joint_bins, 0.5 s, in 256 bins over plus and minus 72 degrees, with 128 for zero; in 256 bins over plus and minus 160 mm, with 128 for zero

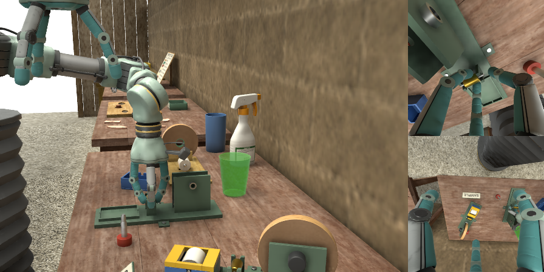R joints 116 24 -86 96 -109 127 121, 445 -78 374, 0 0 -100, 0 100 0, 142, tips 0 -82 147, 71 41 147, -71 41 147. L joints 74 50 -87 113 -135 102 -32, 445 241 53, 0 -2 -100, 45 -90 2, 29, tips 0 34 147, 16 -6 151, -15 -6 150. Torso joints 426. Base. Camera 826 -623 420, -27 94 -23, 96 28 0

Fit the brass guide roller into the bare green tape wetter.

128 128 128 128 128 128 128 255 128 128 128 128 128 128 128 128 128 128 128 128 128 128 128 128 50 128 129 128 137 126 131 120 126 131 128 128 128 128
